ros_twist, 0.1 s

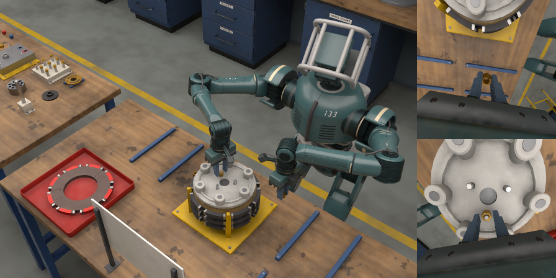R 450 -184 189, 0 0 -100, 97 -22 0, 29. L 429 78 232, 0 1 -100, -100 7 0, 18. Base. Camera 1388 624 1490, -54 -50 -68, -66 75 -3

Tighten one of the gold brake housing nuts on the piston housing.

right_twist: {linear: {x: -0.014, y: -0.054, z: 0.116}, angular: {x: 0.00, y: 0.00, z: 0.00}}
right_gripper: {position: 0.029}
left_twist: {linear: {x: 0.026, y: -0.191, z: -0.005}, angular: {x: 0.00, y: 0.00, z: 0.13}}
left_gripper: {position: 0.000}
cmd_vel: {linear: {x: 0.000, y: 0.000}, angular: {z: 0.00}}
